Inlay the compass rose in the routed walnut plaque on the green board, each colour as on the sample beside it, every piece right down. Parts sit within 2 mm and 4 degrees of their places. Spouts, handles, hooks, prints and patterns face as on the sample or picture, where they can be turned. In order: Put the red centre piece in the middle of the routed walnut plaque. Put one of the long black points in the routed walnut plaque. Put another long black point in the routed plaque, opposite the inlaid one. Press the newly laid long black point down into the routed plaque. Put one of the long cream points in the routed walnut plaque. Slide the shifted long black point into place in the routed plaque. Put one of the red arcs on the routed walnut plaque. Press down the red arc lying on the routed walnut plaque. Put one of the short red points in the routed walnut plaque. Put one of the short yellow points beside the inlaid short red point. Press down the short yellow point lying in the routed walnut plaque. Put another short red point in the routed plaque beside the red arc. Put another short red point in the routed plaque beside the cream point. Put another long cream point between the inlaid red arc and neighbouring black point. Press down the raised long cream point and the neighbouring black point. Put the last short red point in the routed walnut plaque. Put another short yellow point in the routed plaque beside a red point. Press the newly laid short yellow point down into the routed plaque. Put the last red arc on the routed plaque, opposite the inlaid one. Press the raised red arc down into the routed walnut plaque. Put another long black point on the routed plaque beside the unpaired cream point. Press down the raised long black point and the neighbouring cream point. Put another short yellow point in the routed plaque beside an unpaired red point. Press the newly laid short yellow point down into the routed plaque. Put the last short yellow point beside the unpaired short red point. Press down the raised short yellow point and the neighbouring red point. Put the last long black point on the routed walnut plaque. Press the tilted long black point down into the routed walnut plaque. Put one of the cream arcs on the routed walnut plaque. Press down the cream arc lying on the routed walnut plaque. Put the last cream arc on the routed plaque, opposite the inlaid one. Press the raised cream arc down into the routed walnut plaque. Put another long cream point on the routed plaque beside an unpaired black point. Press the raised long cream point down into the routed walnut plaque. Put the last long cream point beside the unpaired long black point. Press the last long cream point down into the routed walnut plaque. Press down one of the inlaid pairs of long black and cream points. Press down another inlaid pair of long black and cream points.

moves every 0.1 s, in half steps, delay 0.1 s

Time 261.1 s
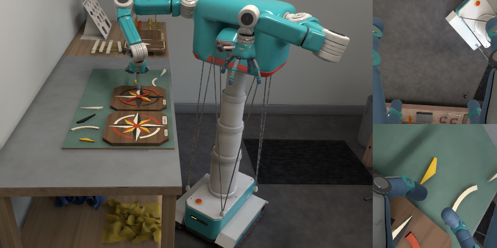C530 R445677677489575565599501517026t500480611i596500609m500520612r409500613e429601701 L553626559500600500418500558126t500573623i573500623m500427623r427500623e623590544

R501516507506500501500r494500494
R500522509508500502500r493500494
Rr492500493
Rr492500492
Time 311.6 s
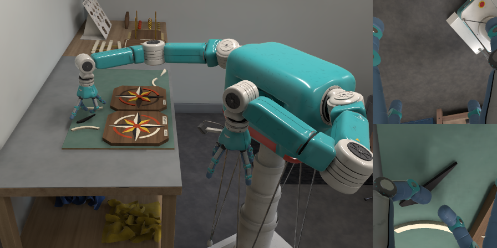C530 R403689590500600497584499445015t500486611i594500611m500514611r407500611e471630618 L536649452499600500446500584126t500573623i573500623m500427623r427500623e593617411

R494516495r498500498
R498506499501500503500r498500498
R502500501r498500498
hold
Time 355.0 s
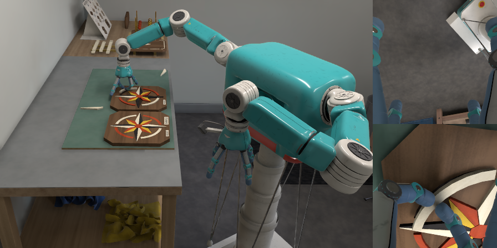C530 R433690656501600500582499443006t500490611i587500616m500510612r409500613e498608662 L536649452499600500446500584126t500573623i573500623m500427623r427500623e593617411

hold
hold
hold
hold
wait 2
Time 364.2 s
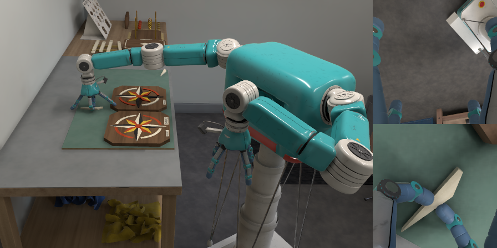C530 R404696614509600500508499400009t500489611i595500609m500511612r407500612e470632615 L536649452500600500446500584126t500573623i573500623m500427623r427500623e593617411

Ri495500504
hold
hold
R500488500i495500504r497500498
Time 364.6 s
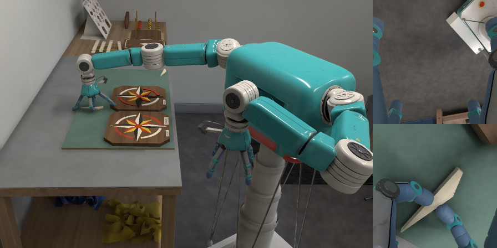C530 R404696614510600500508499400009t500489611i594500611m500511611r413500616e470632615 L536649452499600500446500584126t500573623i573500623m500427623r427500623e593617411

R500476500501498503500
R504468502501496503500i495500504
R511464505500494500500
R517466506498488499500
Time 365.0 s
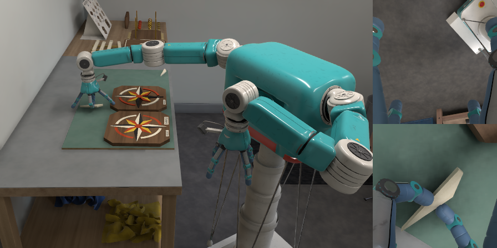C530 R404692614509600501510500401009t500489611i589500614m500511611r411500614e471629620 L536649452500600500446500584126t500573623i573500623m500427623r427500623e593617411

R526472506500480500500
R536482509500472500500
R543490513500468500500
R544496511500466500500e528476556
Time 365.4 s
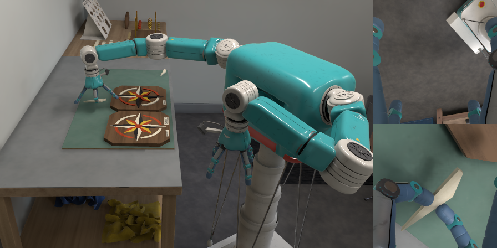C530 R409687615508600502525500403009t500489611i587500616m500511611r410500614e474625632 L536649452500600500446500584126t500573623i573500623m500427623r427500623e593617411

R545498509500464500500e527476549
R544498511499464502500 Le500502500
R544498511499466502500
R546498512500466500500
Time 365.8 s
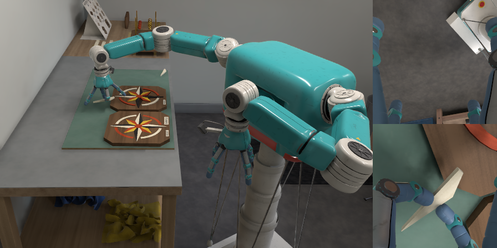C530 R418686618506600505549501413009t500489611i587500616m500511611r410500614e481621644 L536649452499600500446500584126t500573623i573500623m500427623r427500623e593617411

R544496511500466500500
R546498512500466500500
R544496511500466500500
R544496511500466500500
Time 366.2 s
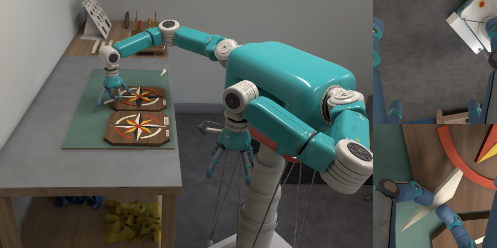C530 R428687620504600507571502429009t500489611i587500616m500511611r410500614e487616652 L536649452500600500446500584126t500573623i573500623m500427623r427500623e593617411

R544498511499466502500
R544498511499466502500
R543496513500466500500
R543496513500464500500
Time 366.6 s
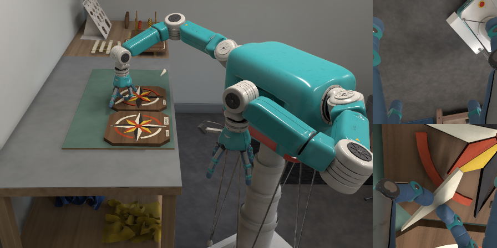C530 R437686623501600507587503450009t500489611i587500616m500511611r410500614e493610658 L536649452500600500446500584126t500573623i573500623m500427623r427500623e593617411

R544498511498466499500
R544498511497466501500
R542498510499466502500
R539498511500470500500
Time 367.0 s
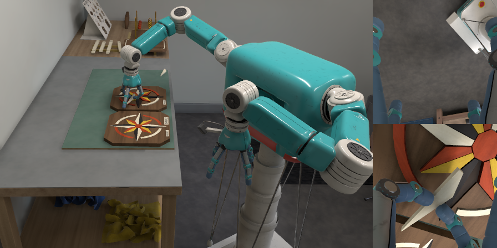C530 R447686625499600507597503475009t500489611i587500616m500511611r410500614e499603662 L536649452500600500446500584126t500573623i573500623m500427623r427500623e593617411

R533498510500474500500
R526500506499480502500
R518504504499486502500
R509510504
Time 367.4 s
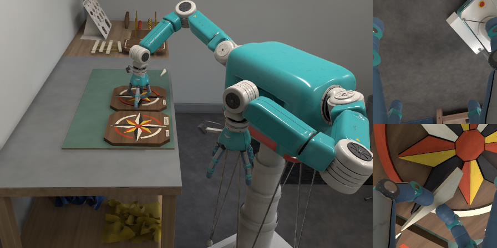C530 R454687627496600506600504496009t500489611i587500616m500511611r410500614e504598664 L536649452500600500446500584126t500573623i573500623m500427623r427500623e593617411

R505512503500496500500
R502508501
hold
hold
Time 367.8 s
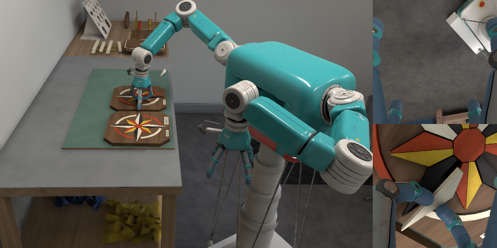C530 R455689627496600506600504500009t500489611i587500616m500511611r410500614e504598664 L536649452500600500446500584126t500573623i573500623m500427623r427500623e593617411

hold
R502502501496504498500
R502506501492506498500
R502508501
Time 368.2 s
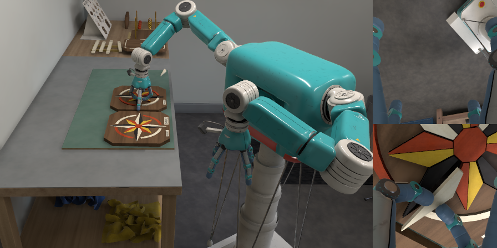C530 R455690627497600505600503498009t500489611i587500616m500511611r410500614e504598664 L536649452499600500446500584126t500573623i573500623m500427623r427500623e593617411

R501508503498500499500
hold
R500502500
R500500504
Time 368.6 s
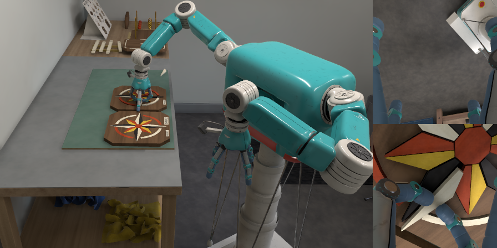C530 R455692627497600503600503497009t500489611i587500616m500511611r410500614e504599664 L536649452499600500446500584126t500573623i573500623m500427623r427500623e593617411

R498498508
R496498507
R497498505
hold
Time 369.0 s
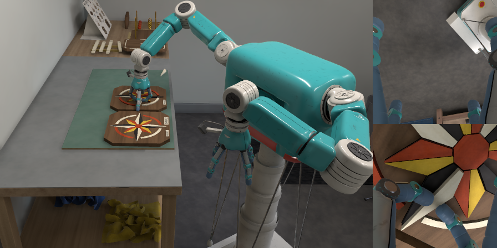C530 R454692628497600503600503497009t500489611i587500616m500511611r410500614e504599664 L536649452499600500446500584126t500573623i573500623m500427623r427500623e593617411

R501500503
R502504501
R502506501
hold
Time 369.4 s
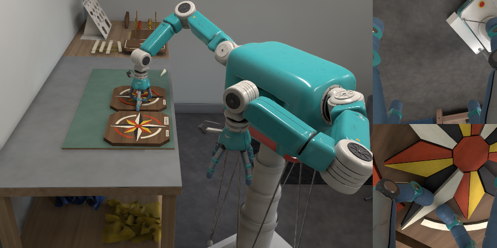C530 R454692629497600503600503497009t500489611i588500615m500511611r410500614e504599664 L536649452499600500446500584126t500573623i573500623m500427623r427500623e593617411

hold
Rt500502499i499500500m500497498r499500500
Rt500501500i499500500m500499499r501500500
R502500501t500499500i500500501m500501500
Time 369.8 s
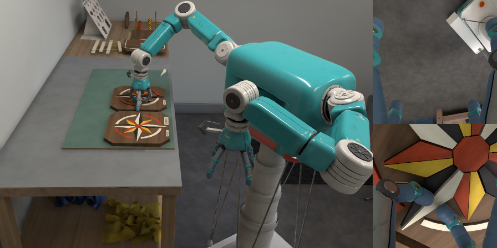C530 R454692629497600503600503497009t500489611i588500615m500511611r409500613e504599664 L536649452499600500446500584126t500573623i573500623m500427623r427500623e593617411

R502490501t500497500i499500501m500502500
R501476503500500500500t500496500m500504500r499500499
R501468516512500499500t500494500i501500500m500506500
R502466532525500499500t500494500i505500497m500507500r493500495
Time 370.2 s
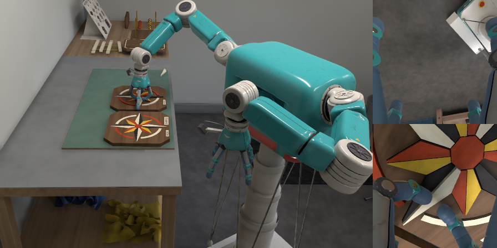C530 R454689629497600504600503497014t500486611i588500615m500513611r413500616e505598664 L536649452500600500446500584126t500573623i573500623m500427623r427500623e593617411

R504466538532500498500i506500495
R502468537535500497500i505500496r495500496
R501470534537500498500t500499500r497500497
R503472530537498498500i505500495r497500497
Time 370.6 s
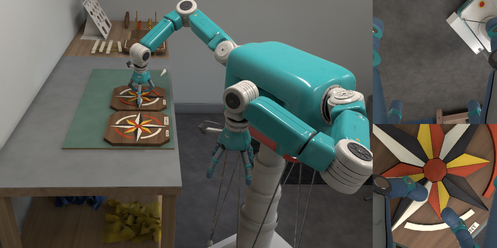C530 R455683638499596529600502497025t500481611i592500612m500519611r409500613e505597664 L536649452499600500446500584126t500573623i573500623m500427623r427500623e593617411

R503472526537498498500i503500497
R501472521537500498500i503500497r497500497
R501474516537500498500i502500498
R501476512537500498500i502500498
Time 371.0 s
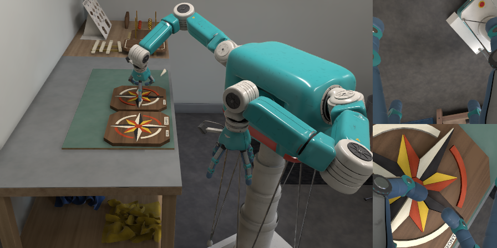C530 R455677644499584554600502498026t500480611i593500611m500520611r410500614e502601663 L536649452499600500446500584126t500573623i573500623m500427623r427500623e593617411

R500484504535500497500
R501492498528500498500
R501500498516500499500i502500498
R502508501i502500498
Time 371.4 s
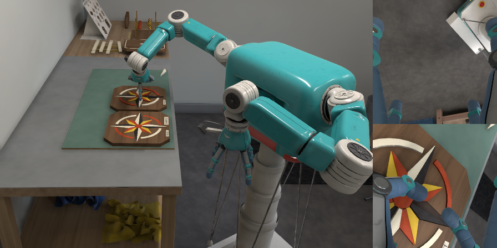C530 R455674645500570572600501499026t500480611i592500612m500520611r410500614e496608660 L536649452499600500446500584126t500573623i573500623m500427623r427500623e593617411

R503512504503500499500i504500496
R503516504r496500496
R504518506503500499500r495500496
R503524508505500498500r494500495e492510494
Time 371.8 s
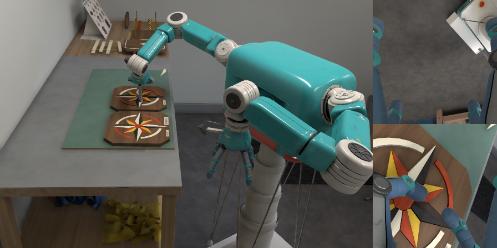C530 R455675645500569573600501499026t500480611i592500612m500520611r411500614e495610659 L536649451499600500446500584126t500573623i573500623m500427623r427500623e593617411

Rr493500494
R501524507508500497500r493500494
Rr492500493
Rr491500492
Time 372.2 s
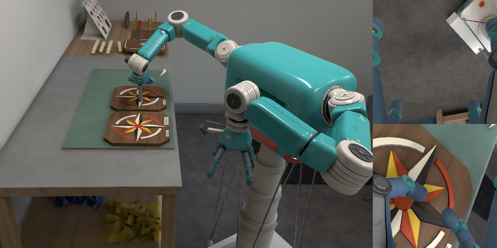C530 R455675645500570571600502499026t500480611i592500612m500520611r410500614e495609659 L536649452499600500446499584126t500573623i573500623m500427623r427500623e593617411

Rr491500491
Rr490500491
Rr490500490
Rr489500489
Rr489500489
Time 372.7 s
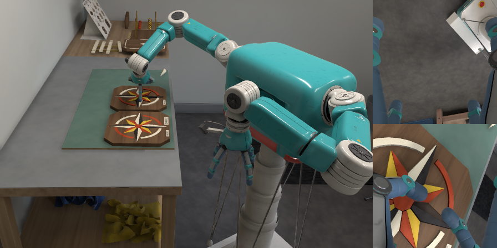C530 R455675645500570571600502499026t500480611i592500612m500520611r410500613e495609660 L536649452499600500446499584126t500573623i573500623m500427623r427500623e593617411

R502508501508500497500r489500488
R502498496501500498500t500496500m500504500r488500487
R501496494489500499500r488500487
R500500496475500501500r490500488
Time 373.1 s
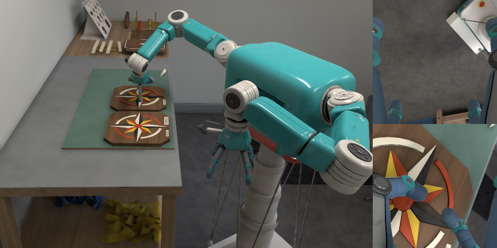C530 R455676645501571570600501498027t500480611i592500612m500520611r405500610e496608660 L536649452500600500446500584126t500573623i573500623m500427623r427500623e593618411

R500508496466500501500r497500497
R500516491464500500500r501500501
R496518485463500502500r503500503
R495518479462500501500r503500503
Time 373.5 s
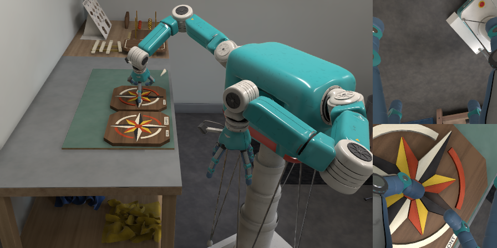C530 R454678643501585552600500499034t500476611i592500612m500523611r400500605e501602662 L536649452499600500446500584126t500573623i573500623m500427623r427500623e593617411

R496518478462500501500
R493520474462500501500
R492520467462500501500
R491518464463500502500
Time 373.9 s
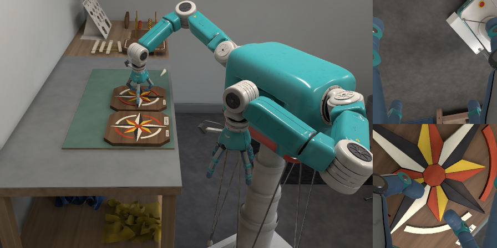C530 R453683637500597525600500499034t500476611i592500612m500523611r404500609e504599664 L536649452499600500446500584126t500573623i573500623m500427623r427500623e593617411

R492516467470500501500
R494512472477500502500
R496506485487500500500
R500500496496500500500
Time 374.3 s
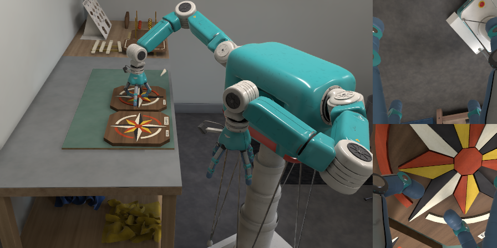C530 R451687629500600502600500499034t500476611i592500612m500523611r404500609e504599664 L536649452499600500446500584126t500573623i573500623m500427623r427500623e593617411

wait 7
R502498501
hold
hold
hold
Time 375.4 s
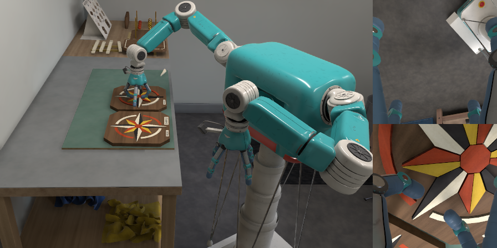C530 R451688628500600500600500499034t500476611i592500612m500523611r404500609e504599664 L536649452499600500446500584126t500573623i573500623m500427623r427500623e593617411

hold
R501498503
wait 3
Re500500500
Re500500500
Re500502500
Re514552525
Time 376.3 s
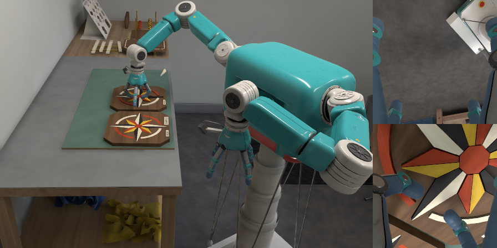C530 R451688629500600500600500499034t500476611i592500612m500523611r404500609e504599664 L536649452499600500446500584126t500573623i573500623m500427623r427500623e593617411

Re519576534
Re527602545
R506492514e540618554
R505486525e546624552
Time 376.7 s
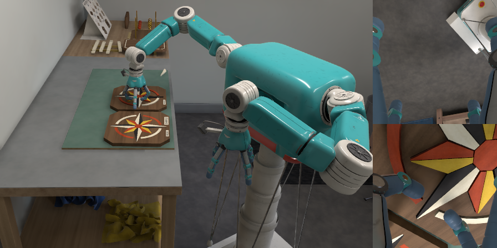C530 R451689625501600501600499504034t500476611i592500612m500523611r404500609e503605664 L536649452499600500446500584126t500573623i573500623m500427623r427500623e593618411

Re545622545
Re536608527
R500490509499504502500t500505500m500495500e513572504
R500490500499504502500e504530500
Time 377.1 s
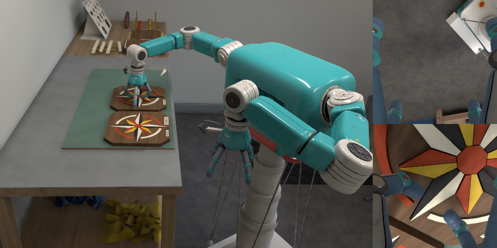C530 R451688629500600500600500498034t500476611i592500612m500523611r404500609e509627672 L536649452499600500446500584126t500573623i573500623m500427623r427500623e593617411

R502490510500512500500m500495500
R505492521500518500500t500504500m500494499
R507494526500524500500
R511496532500532500500t500503500m500496500
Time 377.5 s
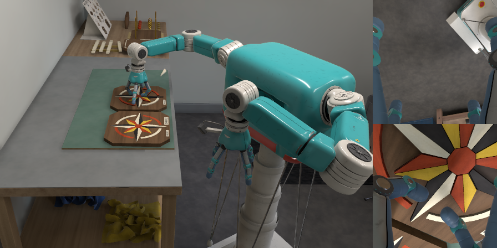C530 R452686632500600500599500488022t500482611i592500612m500517611r404500609e511631673 L536649452499600500446500584126t500573623i573500623m500427623r427500623e593618411

R511496537500536500500t500500499m500498499
R512498539500536500500t500505497i502500498m500491495r502500501
R512498539500536500500t500500499i504500497m500499500r500500499e525496513
R510498538500536500500t500504498i502500498m500494497r501500501
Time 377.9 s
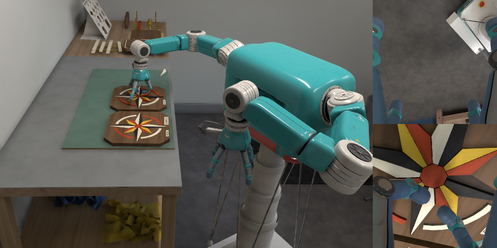C530 R454686640500600500592500462013t500485610i592500612m500512609r406500610e517632675 L536649452500600500446500584126t500573623i573500623m500427623r427500623e593618411

R510498538500536500500t500500502i504500496m500504503r498500498
R510498538500536500500t500500502m500503502
R510498538500536500500i503500497r497500497
R513498538500536500500r498500498
